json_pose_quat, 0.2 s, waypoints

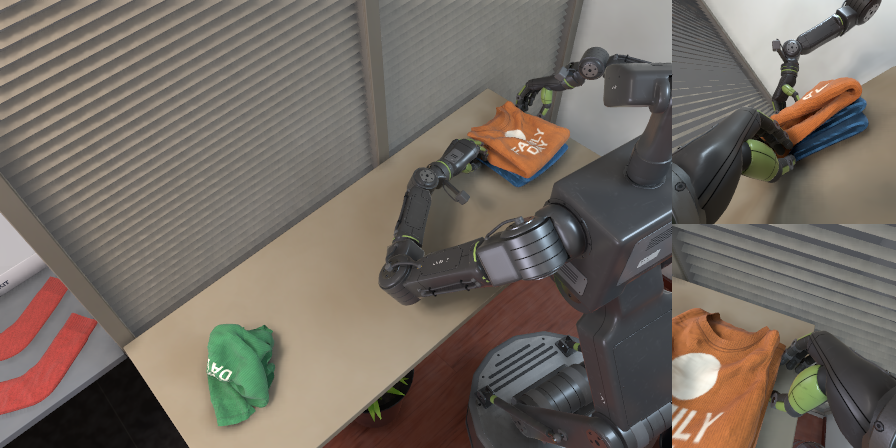R 533 -228 44, -10 41 -91, 99 16 -4, 41, tips 15 19 124, 21 74 125, 3 75 125, -13 75 121, -28 77 109. L 474 -17 37, 13 -65 -75, -22 72 -66, 7, tips 15 -36 124, 21 -59 125, 4 -58 125, -13 -58 122, -28 -61 109. Base. Camera -395 748 1290, 57 -22 -79, -49 -87 -12
{"right": {"position": [0.533, -0.228, 0.044], "rotation": [0.173, -0.636, -0.741, -0.125], "gripper": 0.041, "thumb": [0.015, 0.019, 0.124], "index": [0.021, 0.074, 0.125], "middle": [0.003, 0.075, 0.125], "ring": [-0.013, 0.075, 0.121], "little": [-0.028, 0.077, 0.109]}, "left": {"position": [0.474, -0.017, 0.037], "rotation": [0.023, -0.126, 0.926, -0.355], "gripper": 0.007, "thumb": [0.015, -0.036, 0.124], "index": [0.021, -0.059, 0.125], "middle": [0.004, -0.058, 0.125], "ring": [-0.013, -0.058, 0.122], "little": [-0.028, -0.061, 0.109]}, "base": [0.000, 0.000, 0.000]}

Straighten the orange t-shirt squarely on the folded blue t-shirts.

{"right": {"position": [0.530, -0.222, 0.043], "rotation": [0.180, -0.628, -0.747, -0.126], "gripper": 0.040, "index": [0.023, 0.072, 0.125], "middle": [0.004, 0.074, 0.125], "ring": [-0.013, 0.076, 0.121]}, "left": {"position": [0.474, -0.021, 0.037], "rotation": [0.022, -0.124, 0.926, -0.357], "gripper": 0.019, "index": [0.022, -0.067, 0.127], "middle": [0.003, -0.072, 0.130], "ring": [-0.013, -0.059, 0.122]}}
